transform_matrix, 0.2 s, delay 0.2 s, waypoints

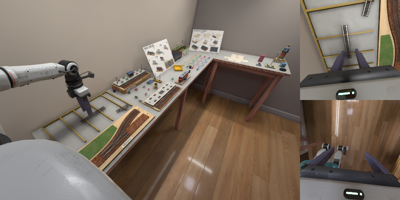R 345 -274 377, 0 0 -100, 0 -100 0, 128. L 324 641 67, -1 -1 -100, 2 -100 1, 44. Base. Head 37 39. Camera 138 52 555, 62 47 -63, 60 -80 0
right matrix: 1.000 0.000 0.001 0.345 0.000 -1.000 0.000 -0.274 0.001 0.000 -1.000 0.377; gripper: 0.128
left matrix: 1.000 0.015 -0.007 0.324 0.015 -1.000 -0.010 0.641 -0.007 0.010 -1.000 0.067; gripper: 0.044
base: 0.000 0.000 0.000
head: 0.649 0.680

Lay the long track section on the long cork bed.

right matrix: 1.000 -0.001 0.001 0.345 -0.001 -1.000 0.000 -0.274 0.001 0.000 -1.000 0.377
left matrix: 1.000 0.022 -0.010 0.325 0.022 -1.000 0.003 0.648 -0.010 -0.003 -1.000 0.067; gripper: 0.045
head: 0.634 0.674
